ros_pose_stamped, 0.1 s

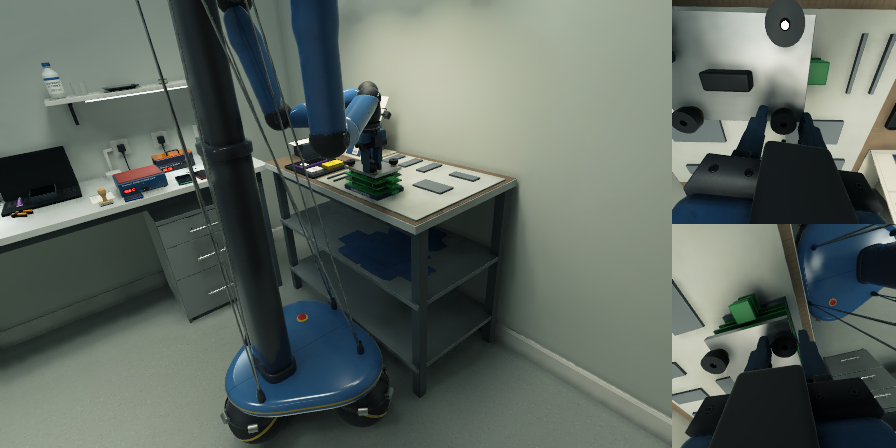R 345 -51 899, 0 0 -100, -99 11 0, 38. L 443 69 897, 0 0 -100, 17 99 0, 43. Base. Camera -429 -992 1296, 49 76 -44, 81 -58 -10
right_pose: {position: {x: 0.3454, y: -0.0506, z: 0.8986}, orientation: {x: -0.668, y: 0.744, z: 0.000, w: 0.000}}
right_gripper: {position: 0.0377}
left_pose: {position: {x: 0.4430, y: 0.0693, z: 0.8971}, orientation: {x: 0.085, y: 0.996, z: 0.000, w: 0.000}}
left_gripper: {position: 0.0426}
base: {forward: 0.0000, left: 0.0000, turn_left: 0.000}

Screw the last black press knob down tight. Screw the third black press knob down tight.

right_pose: {position: {x: 0.3454, y: -0.0507, z: 0.8984}, orientation: {x: -0.666, y: 0.746, z: 0.001, w: 0.000}}
right_gripper: {position: 0.0427}
left_pose: {position: {x: 0.4432, y: 0.0692, z: 0.8972}, orientation: {x: 0.085, y: 0.996, z: 0.000, w: 0.000}}
base: {forward: -0.0001, left: 0.0001, turn_left: 0.000}
